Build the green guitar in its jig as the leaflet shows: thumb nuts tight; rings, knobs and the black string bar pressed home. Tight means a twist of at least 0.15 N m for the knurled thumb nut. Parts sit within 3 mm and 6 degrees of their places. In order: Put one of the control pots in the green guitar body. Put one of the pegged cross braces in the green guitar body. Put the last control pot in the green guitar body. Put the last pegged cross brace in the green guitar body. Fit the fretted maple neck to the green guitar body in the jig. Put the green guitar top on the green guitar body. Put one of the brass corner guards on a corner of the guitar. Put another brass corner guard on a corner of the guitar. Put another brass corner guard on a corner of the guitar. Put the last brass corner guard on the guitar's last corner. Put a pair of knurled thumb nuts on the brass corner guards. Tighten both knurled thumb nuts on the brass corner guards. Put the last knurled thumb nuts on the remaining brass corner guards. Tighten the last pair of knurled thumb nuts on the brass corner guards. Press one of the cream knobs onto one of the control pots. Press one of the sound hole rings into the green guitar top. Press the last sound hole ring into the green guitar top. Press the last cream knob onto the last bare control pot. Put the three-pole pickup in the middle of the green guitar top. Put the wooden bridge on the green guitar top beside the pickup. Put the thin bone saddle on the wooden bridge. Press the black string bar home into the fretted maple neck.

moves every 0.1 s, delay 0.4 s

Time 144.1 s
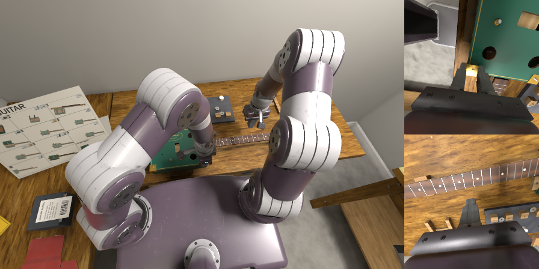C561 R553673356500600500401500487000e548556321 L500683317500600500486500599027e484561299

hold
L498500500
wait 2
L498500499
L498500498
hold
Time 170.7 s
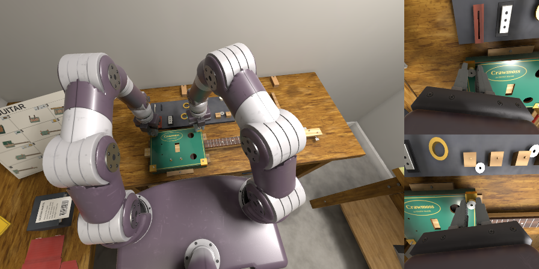C561 R494681356500600500596499528021e512566322 L441683352500600500599500486021e443565317

hold
R499499499
R498499498
hold
R500500498
R502500498
hold
R502499499
R501499501
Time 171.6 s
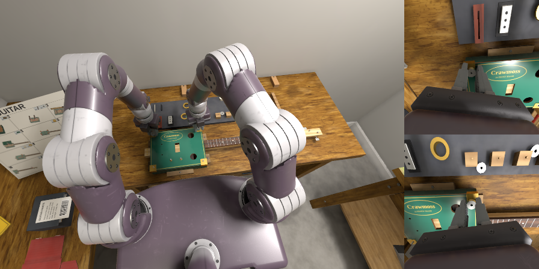C561 R494681356500600500596499528021e512566322 L441683351500600500599500486021e443565317

hold
R499500501
hold
R499499499
R499499498
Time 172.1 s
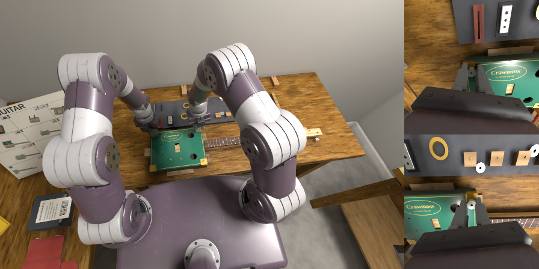C561 R494681356500600500596499528021e512566322 L441683352500600500599500486021e443565317

R499499497
R500499498
R501500499
R502502500
R501503499
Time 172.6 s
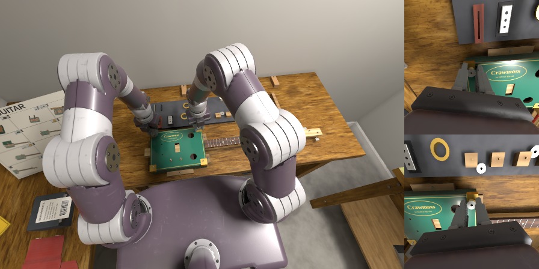C561 R493681356500600500596499528021e512566322 L441683351500600500599500486021e443565317

R501504498
R501503499
hold
hold
R501500499500525500500 L501499499500525500500
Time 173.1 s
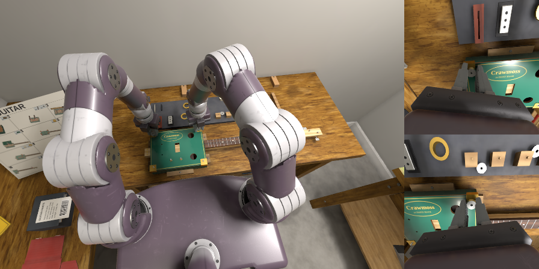C561 R494682356500600500596500528021e512566323 L441683351500600500599500486021e443565317

R501500499500550500500 L502500498500550500500
R501501499500562500500 L503500497500562500500
R501501499501563500500 L502500497500563500500
R501501499501562500500 L502500497500562499500
R501501499500563500500 L501500496500563499500
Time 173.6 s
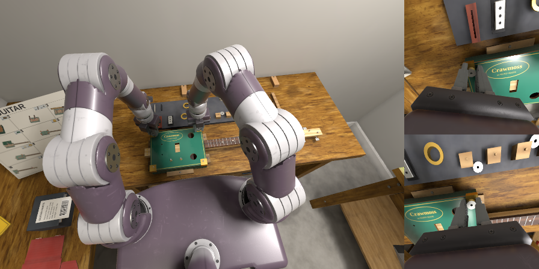C561 R494682356500600500600500506021e512567323 L441683352500600500594500465021e443565317

R501501499500563500500 L500500496500563500500
R501501499500562500500 L500500496500562500500
R501501499500563500500 L499500496500563500500
R501501499500562500500 L498500497500562500500
R501501499500562500500 L498500497500562500500
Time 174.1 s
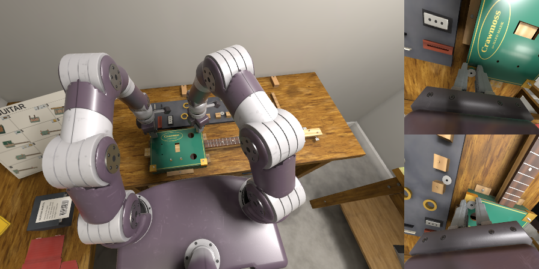C561 R493682357500600501549500413021e512567323 L442683350500600501510501400021e444565317

R501501499501563500500 L497500498500562500500
R501501499501563500500 L497500498500562500500
R501501500501563500500 L497500499500562500500
R501501500500562500500 L497500499500562501500
R501501500500562500500 L497500500501562500500
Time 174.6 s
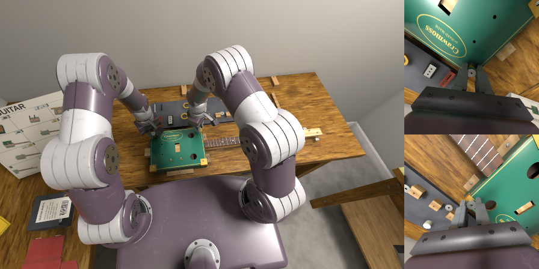C561 R494683357500600500443500418021e512567323 L442683349501600501414501448021e444564316

R501500500501563500500 L498500501500563500500
R501500500501562500500 L498500501500562501500
R501500499501563500500 L499500502500563500500
R501500499501562500500 L499500502501561500500
R501500499501563500500 L500500502501562500500
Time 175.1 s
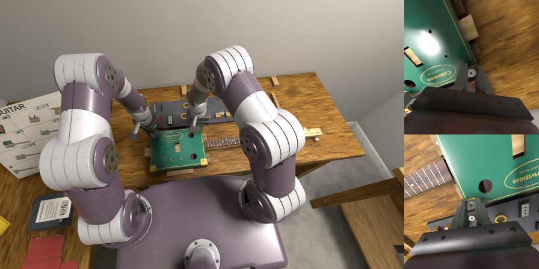C561 R494683357501600500401501514021e512568323 L440683349501600501416501554021e443565316

R501500499501562500500 L500500502501562500500
R501500499501562500500 L501500502500563500500
R501500499501562500500 L502500502500562500500
R501500499501562500500 L502500501501562500500
R501500499501558500500 L503500501501558499500
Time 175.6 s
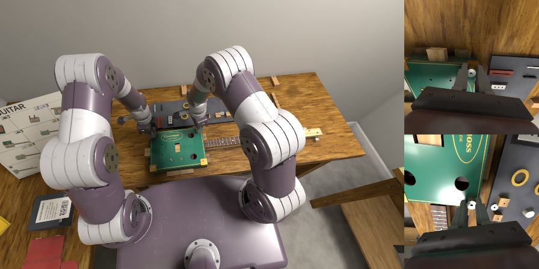C561 R494683356501600500471500596021e512568323 L440683350500600500512500599021e442565316

R501500499501542500500 L502500500500543500500
R501500499501522499510 L501500499500523500510
R501500499501509499508 L501500498500510500509
hold
hold
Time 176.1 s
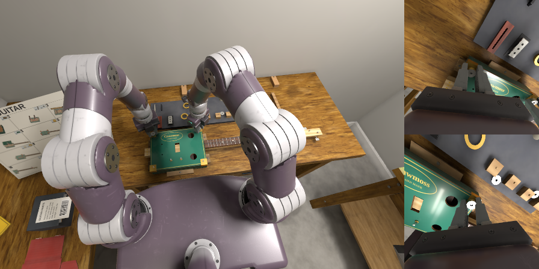C561 R494683356500600500569500572021e512568323 L440683352500600500593500537021e443566317

R500499499500495500500 L500499500500496500500
R500499499500476500500 L500499499500476500500
R501499500500455500500 L501499498500455500500
R501499500499444500500 L501499497500444500500
R500499499499441500500 L501499497500441501500
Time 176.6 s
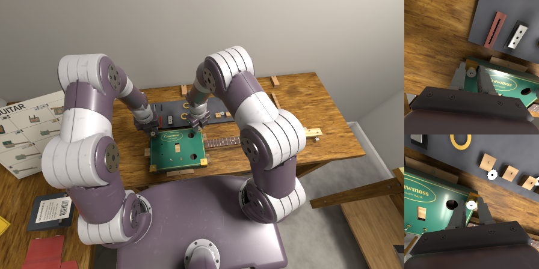C561 R494683356501600501577499563029e512568323 L441683351500600500597500524030e443566317

R500500499500441500500 L501499498500441501500
R500499499500441500500 L501498498500441501500
R501499499499441500500 L501498498500441500500
R500499499499441500500 L501499498500441500500
R500500499499441500500 L501500498500441500500
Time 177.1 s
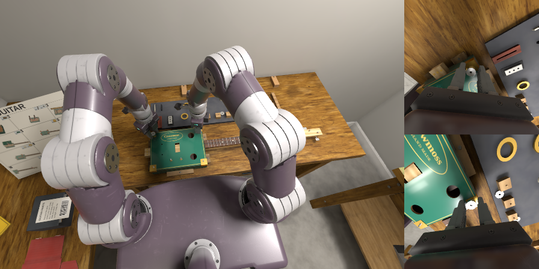C561 R494683356501600500504500600029e512568323 L441683351500600500546500589030e443565316

R500499499500441500500 L501499498500441501500
R501499499500441500500 L501499499499441501500
R501499499499441500500 L501499499499441500500
R501499499499441500500 L500499499500441500500
R500499500500441500500 L500499499500441500500
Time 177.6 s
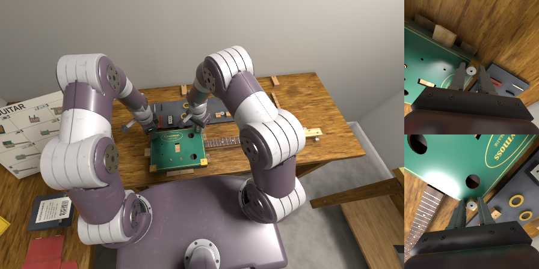C561 R494683356501600500415500552029e512568323 L441683350500600501445500583030e443565316

R500499499500441500500 L500499499500441500500
R501499499500442500500 L500499499500442500500
R501500499500441500500 L501499499500441501500
R501500499500441499500 L501500499500441501500
R500499499500442499500 L501500499500442500500
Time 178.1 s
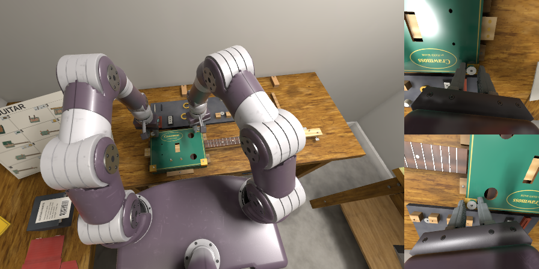C561 R494683356500600501413500451029e512567323 L441683350500600500400500493030e443565316

R500499499499441500500 L500499499500441500500
R500499499499441500500 L500499499500441500500
R501499499500441500500 L500499500500441501500
R501499499500441500500 L501499499500441501500
R501499499500441500500 L501499499500441501500
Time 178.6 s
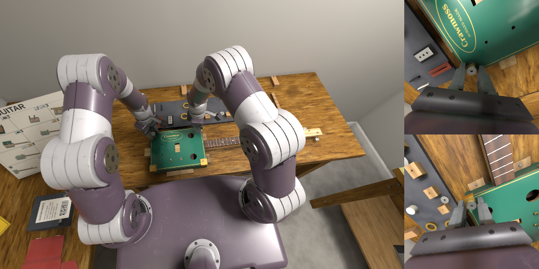C561 R494683356500600500500500400029e512567323 L441683350500600500458500409030e443565316

R500499500500441500500 L501499499501441500500
R500499500500441500500 L500499499501441500500
R500499499500441500500 L500499499500441500500
R501499499500446500471 L500499499499446500471
R501500499500465500500 L501499499500465501500
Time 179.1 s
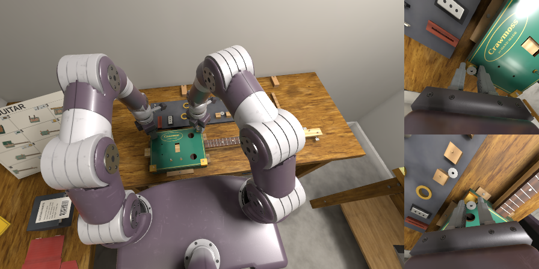C561 R494683356501600500587500451029e512567323 L441683350500600500558500419030e443565316

R500500499500486500500 L501499499500486501500
hold
hold
hold
R501500499500525500500 L500499499500525500500
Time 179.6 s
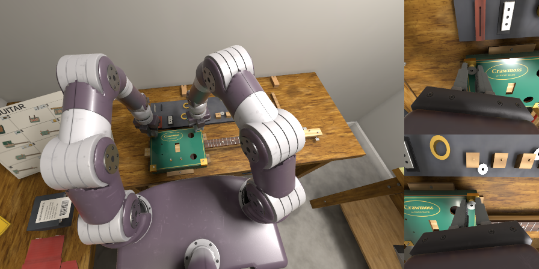C561 R494683356501600501595499532020e512567323 L441683350500600500599500489021e443565316

R501500499500550500500 L500499499500550500500
R501500499500561500500 L500499499500561499500
R501500499500561500500 L501499499500561499500
R501500499501562500500 L501499499500562499500
R501500499501563500500 L501499499500562499500
R501500499501562500500 L501499499500562499500
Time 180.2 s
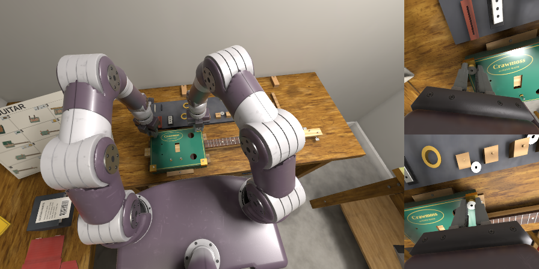C561 R494683356501600501600499499019e512567323 L441683350500600500590500457021e443565316

R501500499501562501500 L501499499500562500500
R501500499501562501500 L501499498500562500500
R501500499501562500500 L501499498500562499500
R501500499501562500500 L501499498500562499500
R501500499501562500500 L501499498500562500500
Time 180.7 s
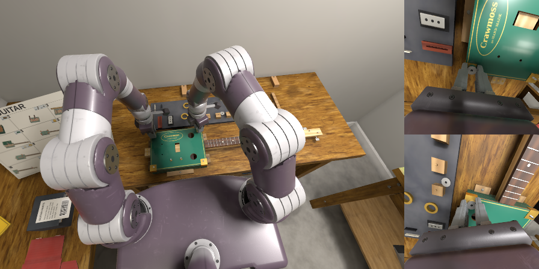C561 R494683356501600500543500410019e512568323 L441683350500600500501500400021e443565316

R501500499501563500500 L501499498500563500500
R501500499500562500500 L501499498500563500500
R501500499501562500500 L500499498500563500500
R501500499501562500500 L500499498500561500500
R501500499501563500500 L500499498500562500500
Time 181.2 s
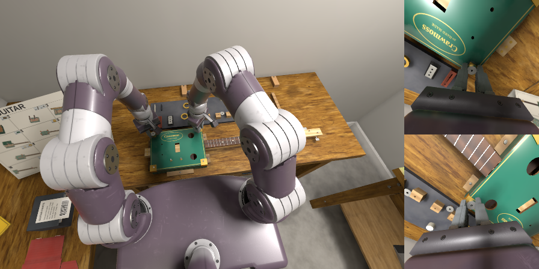C561 R494683356500600500438501421019e512568323 L441683350500600501411500455021e443565316

R501500499501562500500 L500499498500562500500
R501500499501562500500 L500499498500562500500
R501500499501562500500 L499499498500562500500
R501500499501563500500 L499499498500563500500
R501500499501563500500 L499499499500563500500
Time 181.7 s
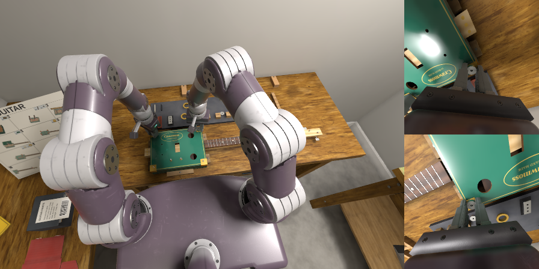C561 R494683356501600500402500521019e512568323 L441683350500600501420500560021e443565316

R501500499501561500500 L499499499500561500500
R501500499501562500500 L499499499500562500500
R501500499501562500500 L499499499501563500500
R501500499501559500500 L499499500501559500500
R501500499501544500500 L500499500501545500500
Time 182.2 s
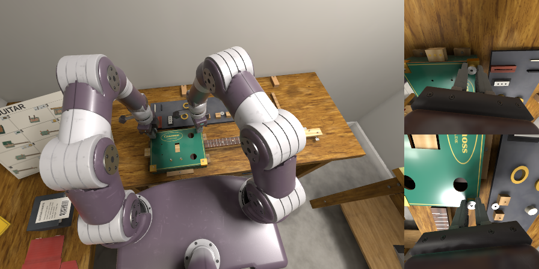C561 R493683356501600500476500597019e512568323 L441683350501600500519499598021e443565316

R501500499501527500510 L500499500501528500510
R501500499500512500500 L500499500501513500508
hold
hold
R500498499501496500500 L500499499500495500500
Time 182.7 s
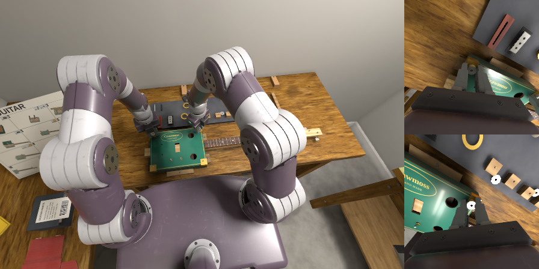C561 R494683356500600500570500571019e512568323 L441683350501600500594500535021e443565316

R500498499500476500500 L500499499500476500500
R501499499500455499500 L501499499500455501500
R501500499500443500500 L501499499500443501500
R501500499500441500500 L501499499500441500500
R500499499500441500500 L500499499500441500500
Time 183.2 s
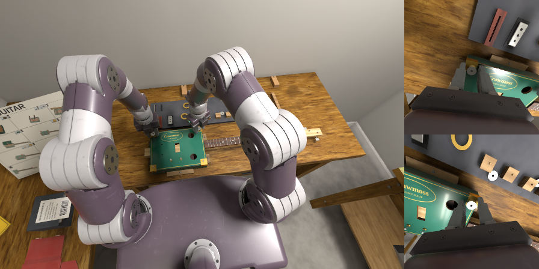C561 R494683356500600500576500565029e512568322 L441683350501600500597499526029e443565316

R500499499499441500500 L500500499500441500500
R500499499499441500500 L500500499500441500500
R501499499500442500500 L501499499499441500500
R501499499500441500500 L501499499499441500500
R501499499499441500500 L501499499500442501500
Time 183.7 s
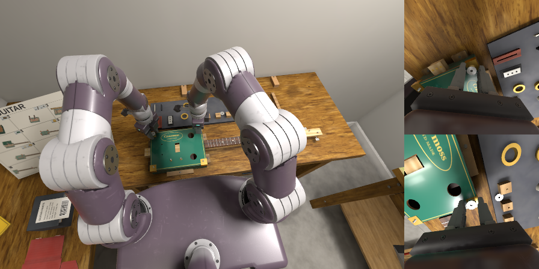C561 R494683356500600501492499600029e512568322 L441683350500600501536499593029e443565316

R500500499499440500500 L500499499500441501500
R500499500500441500500 L500499499500441500500
R500499500500442500500 L500499499500441500500
R501499499500441500500 L501499499500441500500
R501499499500441500500 L501499499500441500500
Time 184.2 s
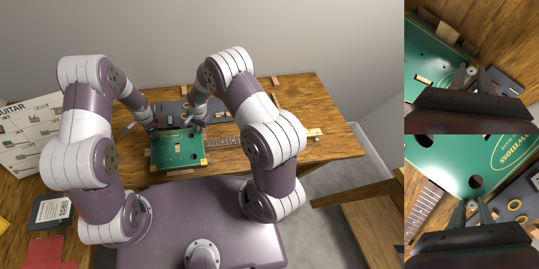C561 R494683356500600500409500542029e512568323 L441683350500600500437500578029e443565316

R501499499500441500500 L501499499500441500500
R500499499500441499500 L500499499500441500500
R500500499500441499500 L500499499500441500500
R500499499499441500500 L500499499500440500500
R501499499499441500500 L501499499500441500500
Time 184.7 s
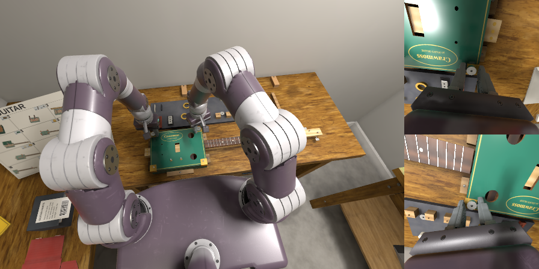C561 R494683356500600501419500442029e512568323 L441683350500600501401500483029e443565316

R501499499500442500500 L501499499500442500500
R501499499500442500500 L501499499500442500500
R500499499500441500500 L500499499500441501500
R500499499500441500500 L500499500500442501500
R500499499500442500500 L501500500500442500500
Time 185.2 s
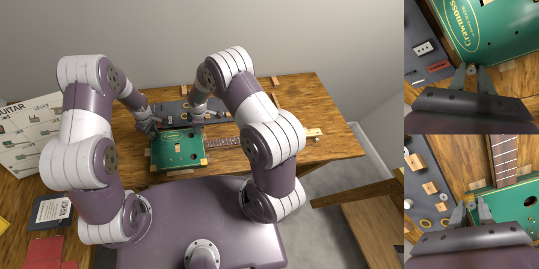C561 R494683356500600500511500401029e512568323 L441683350500600501468501405029e443565316

R501499500500441500500 L501500499500441500500
R501500499500441500500 L500499498500441500500
R501500499500445500470 L500499499500445501471
R500499499500465500500 L500499499500465501500
hold
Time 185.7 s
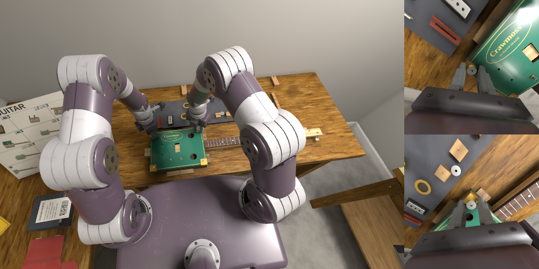C561 R494683356501600500592500461029e512568323 L441683350500600500566500425029e443565316

R501499499500498500500 L500499500500498500500
hold
hold
R501499499500525500500 L500499500501525500500
R501499499500550500500 L500499500501550500500
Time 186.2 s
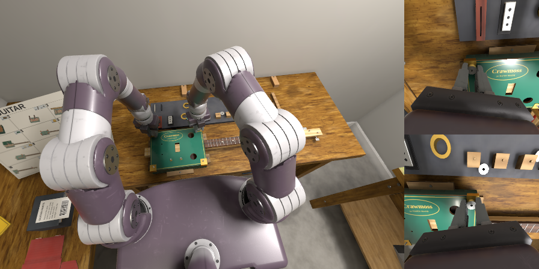C561 R494683356500600501594499533020e512568323 L441683350500600500599500489020e443565316

R501499499500561500500 L500499500501562500500
R501499499500562500500 L501499499500563500500
R501499499501563500500 L501499499500563499500
R501499499501562500500 L501499499500562499500
R501499499501562500500 L501499499500562499500
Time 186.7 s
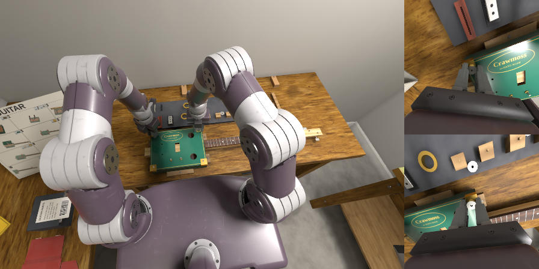C561 R494683356501600500599500489020e512568323 L441683350500600500585500448020e443565316

R501499499500562500500 L501499498500562500500
R501499499501563500500 L501499498500563500500
R501499499501562500500 L501499498500562500500
R501499499501561500500 L501499498500561499500
R501499499501562501500 L501499498500562499500
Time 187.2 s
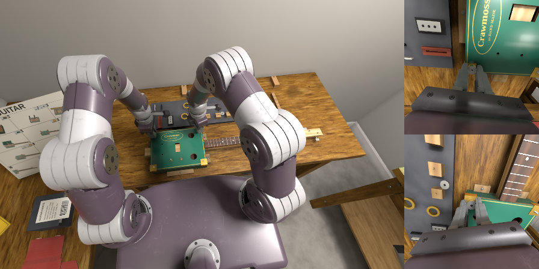C561 R494683356501600500534500406020e512568323 L441683350500600500490500401020e443565316

R501499499501563501500 L501499498500563499500
R501499499501563500500 L501499498500562500500
R501499499500562500500 L500499498500561500500
R501499499500562500500 L500499498500563500500
R501499499501561500500 L500499498500562500500
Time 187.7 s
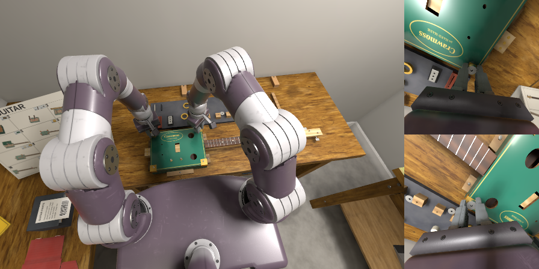C562 R494683356500600500430500429020e512568322 L441683350500600500406500466020e443565316

R501499499501561500500 L500499498500561500500
R501499499501563500500 L499499498500562500500
R501499499501562500500 L499499498500562500500
R501499499501562500500 L499499499500563500500
R501499499501562500500 L499499499500563500500
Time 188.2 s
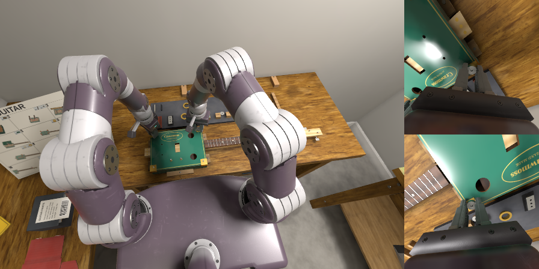C561 R494683356500600500405500531020e512568322 L441683350500600500428500570020e443566316

R501499499501563500500 L499499499500562500500
R501499499501562500500 L499499500500561500500
R501499499501562500500 L499499500501562500500
R501499499501559500500 L499499500501559500500
R501499499501544500500 L499499500501544500500
